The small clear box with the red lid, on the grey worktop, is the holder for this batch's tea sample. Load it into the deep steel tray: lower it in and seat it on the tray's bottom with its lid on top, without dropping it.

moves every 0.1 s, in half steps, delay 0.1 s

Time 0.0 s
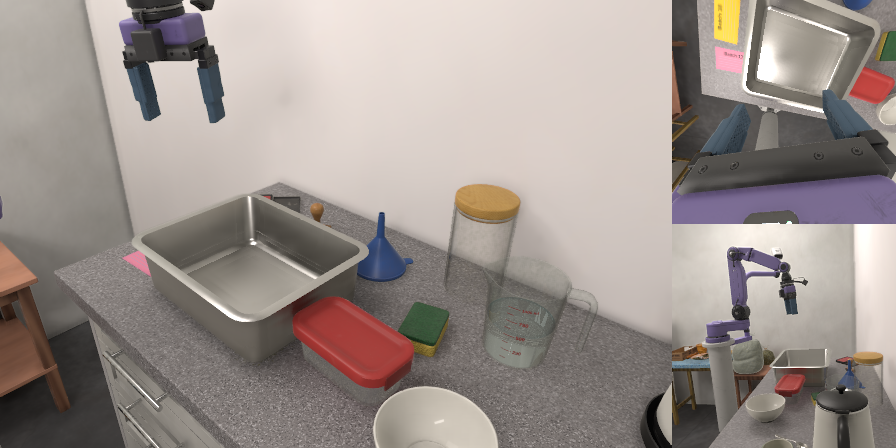C528 R448550425509600505595493471094e396471379

hold
R506502499504504498500
R514504495510512497500
R523506490517518494500
R529508489521524492500
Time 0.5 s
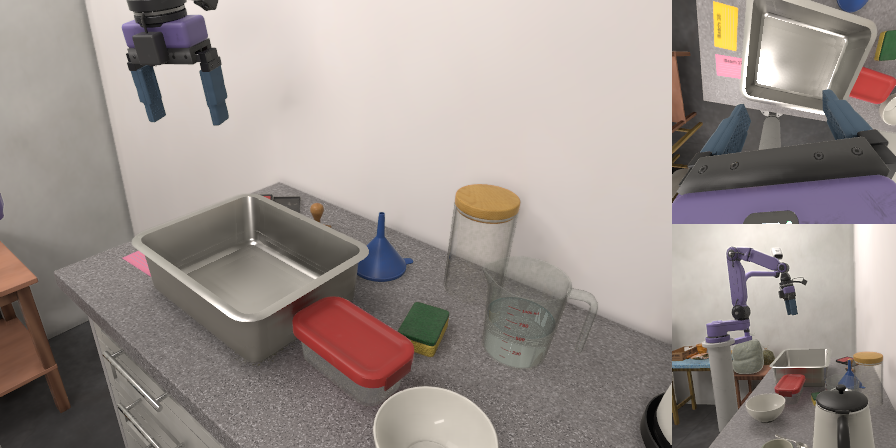C528 R450551424511599509593493465094e396471378

R533508487523526490500
R534508485523526488500
R534508485521528486500
R535508487521528486500
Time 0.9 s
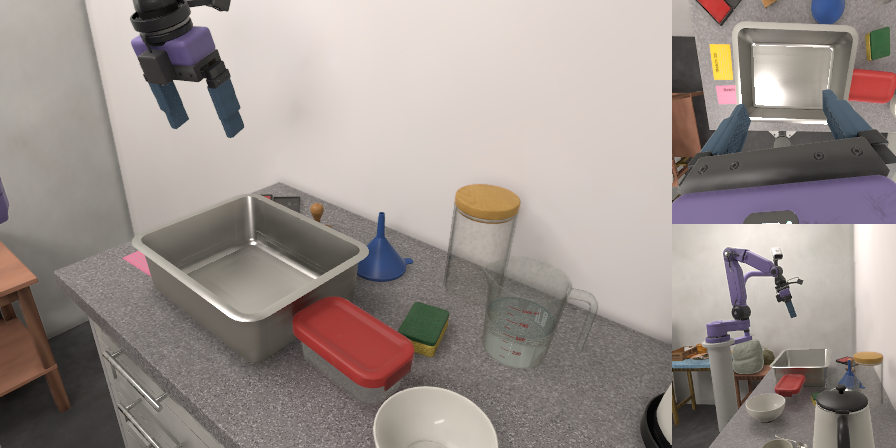C528 R457553421522595523584494446094e393471375

R536508485519528486500
R536508483518528484500
R536510483518528484500e493500507
R536510483518530484500e497498512
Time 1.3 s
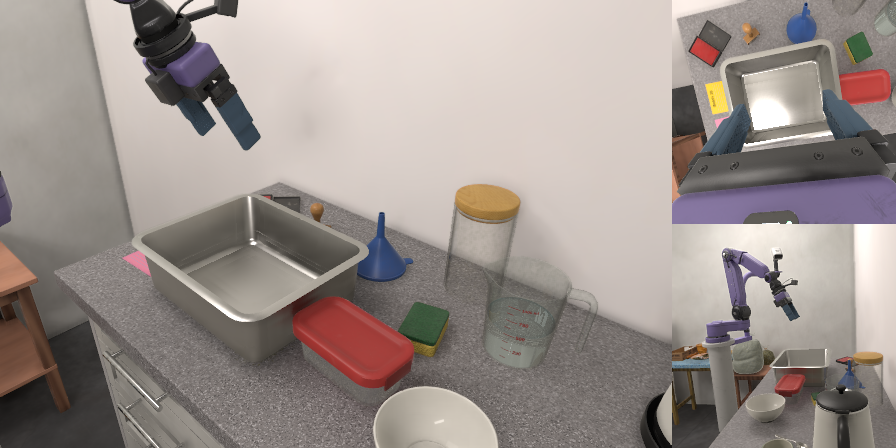C528 R465555418538587531570495428094e392472374

R536512481514530483500e503498514
R536512481512530483500e509498513
R536512479512530483500e517498514
R536512479512532483500
